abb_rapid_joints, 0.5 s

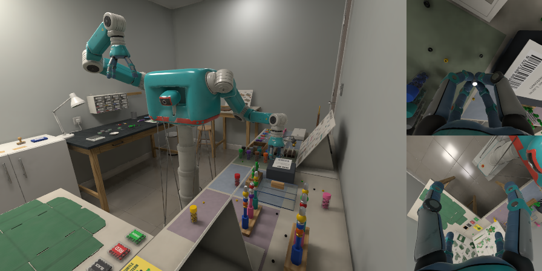R joints 105 35 -49 95 114 -115 2, 349 -60 518, 0 0 -100, 0 100 0, 126, tips 0 -73 123, 72 0 123, 0 72 123, -72 0 123. L joints -53 3 56 121 -128 90 14, -62 544 53, 12 0 -99, 34 94 5, 8, tips 0 11 122, 10 0 122, 0 -10 122, -11 0 123. Torso joints 543. Base. Camera 935 734 496, -80 -52 -29, -53 85 -5
T_ROB_R: MoveAbsJ [105.2,35.0,-48.9,94.9,113.6,-114.9,1.6], vmax, fine, tool0;
T_ROB_R: g_MoveTo 126.1;
T_ROB_R: Set_thumb [0.0,-72.6,123.2];
T_ROB_R: Set_index [72.4,0.0,123.3];
T_ROB_R: Set_middle [0.0,72.4,123.3];
T_ROB_R: Set_ring [-72.4,0.0,123.3];
T_ROB_L: MoveAbsJ [-52.8,3.5,56.3,121.4,-128.2,90.0,14.0], vmax, fine, tool0;
T_ROB_L: g_MoveTo 7.7;
T_ROB_L: Set_thumb [0.0,11.0,122.4];
T_ROB_L: Set_index [10.5,0.0,122.4];
T_ROB_L: Set_middle [0.0,-10.1,122.4];
T_ROB_L: Set_ring [-10.6,0.0,122.7];
Set_torso [543.0];
Set_base [0.0,0.0,0.0];

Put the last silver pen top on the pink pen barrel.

T_ROB_R: MoveAbsJ [105.2,35.0,-49.0,94.8,113.5,-114.9,1.6], vmax, fine, tool0;
T_ROB_L: MoveAbsJ [-54.4,10.0,61.7,130.7,-119.7,99.7,23.5], vmax, fine, tool0;
T_ROB_L: g_MoveTo 0.0;
T_ROB_L: Set_thumb [0.0,4.6,118.7];
T_ROB_L: Set_index [2.5,0.0,118.5];
T_ROB_L: Set_middle [0.0,-2.1,118.4];
T_ROB_L: Set_ring [-1.8,0.0,118.2];
